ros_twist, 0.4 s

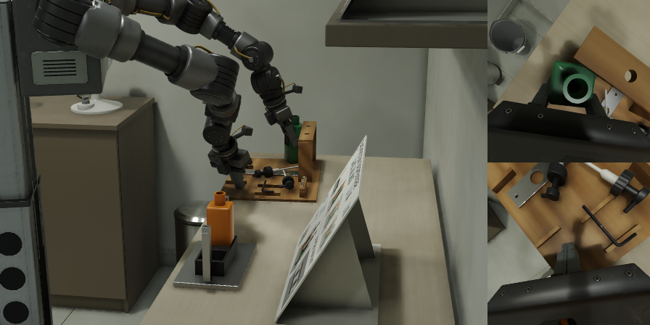R 471 181 23, 31 35 -89, 74 -67 -1, 0. L 663 418 80, 39 6 -92, 12 -99 -1, 53. Camera 233 -1938 733, 11 95 -29, 99 -12 -1

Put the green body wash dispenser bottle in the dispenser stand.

right_twist: {linear: {x: 0.000, y: 0.000, z: 0.000}, angular: {x: 0.00, y: 0.00, z: 0.00}}
right_gripper: {position: 0.005}
left_twist: {linear: {x: 0.000, y: 0.005, z: 0.000}, angular: {x: 0.00, y: 0.00, z: -0.15}}
left_gripper: {position: 0.042}
